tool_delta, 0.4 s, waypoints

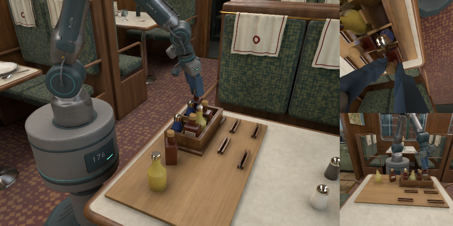R 98 478 1012, 25 96 14, -43 -2 90, 24. Base. Camera 619, -1 50 87, 100 1 0

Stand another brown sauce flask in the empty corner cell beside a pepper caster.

R503499509500500500492 B500500500
